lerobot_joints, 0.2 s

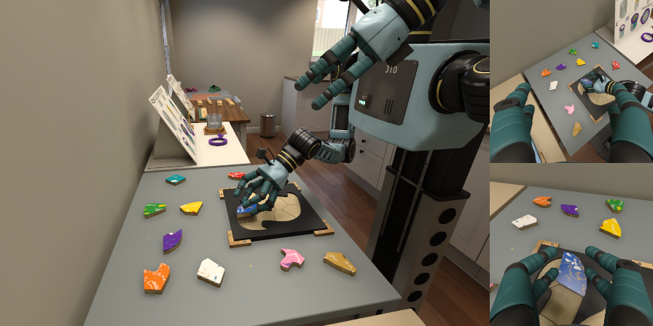R joints -3 -6 -41 113 -27 -66 113, 472 42 60, 76 21 -61, 27 -96 0, 39, tips 19 -27 131, 19 28 131, -19 28 131, -19 -28 131. L joints 57 75 -13 141 -81 87 -63, 382 197 367, 57 -37 -73, -58 -82 -3, 112, tips 19 66 131, 19 -66 131, -19 -66 131, -19 66 131. Torso joints 728. Base. Camera 579 593 422, -17 -90 -41, -98 18 1
{"right_j1.pos": -2.8, "right_j2.pos": -6.3, "right_j3.pos": -41.2, "right_j4.pos": 112.6, "right_j5.pos": -26.7, "right_j6.pos": -65.7, "right_j7.pos": 112.9, "right_grip.pos": 35, "right_thumb_x.pos": 18.6, "right_thumb_y.pos": -27.3, "right_thumb_z.pos": 130.9, "right_index_x.pos": 18.6, "right_index_y.pos": 27.7, "right_index_z.pos": 130.6, "right_middle_x.pos": -18.6, "right_middle_y.pos": 28.2, "right_middle_z.pos": 130.9, "right_ring_x.pos": -18.6, "right_ring_y.pos": -27.7, "right_ring_z.pos": 131.2, "left_j1.pos": 57.2, "left_j2.pos": 75.0, "left_j3.pos": -12.7, "left_j4.pos": 140.8, "left_j5.pos": -81.1, "left_j6.pos": 87.4, "left_j7.pos": -62.6, "left_grip.pos": 100, "left_thumb_x.pos": 18.6, "left_thumb_y.pos": 66.1, "left_thumb_z.pos": 131.0, "left_index_x.pos": 18.6, "left_index_y.pos": -66.2, "left_index_z.pos": 131.0, "left_middle_x.pos": -18.6, "left_middle_y.pos": -66.2, "left_middle_z.pos": 131.0, "left_ring_x.pos": -18.6, "left_ring_y.pos": 66.1, "left_ring_z.pos": 131.0, "t1.pos": 728.4, "forward.pos": 0.0, "left.pos": 0.0, "turn_left.pos": 0.0}

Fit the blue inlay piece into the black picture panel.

{"right_j1.pos": -2.8, "right_j2.pos": -6.6, "right_j3.pos": -41.6, "right_j4.pos": 111.9, "right_j5.pos": -27.7, "right_j6.pos": -65.7, "right_j7.pos": 113.7, "right_grip.pos": 35, "right_thumb_x.pos": 18.6, "right_thumb_y.pos": -27.6, "right_thumb_z.pos": 130.5, "right_index_x.pos": 18.6, "right_index_y.pos": 27.7, "right_index_z.pos": 130.5, "right_middle_x.pos": -18.6, "right_middle_y.pos": 21.0, "right_middle_z.pos": 129.0, "right_ring_x.pos": -18.6, "right_ring_y.pos": -20.1, "right_ring_z.pos": 129.4, "left_j1.pos": 57.0, "left_j2.pos": 75.3, "left_j3.pos": -12.4, "left_j4.pos": 140.9, "left_j5.pos": -80.9, "left_j6.pos": 87.2, "left_j7.pos": -62.7, "left_grip.pos": 100, "left_thumb_x.pos": 18.6, "left_thumb_y.pos": 66.1, "left_thumb_z.pos": 131.0, "left_index_x.pos": 18.6, "left_index_y.pos": -66.2, "left_index_z.pos": 131.0, "left_middle_x.pos": -18.6, "left_middle_y.pos": -66.2, "left_middle_z.pos": 131.0, "left_ring_x.pos": -18.6, "left_ring_y.pos": 66.2, "left_ring_z.pos": 131.0, "t1.pos": 728.4, "forward.pos": -0.2, "left.pos": -0.2, "turn_left.pos": 0.0}
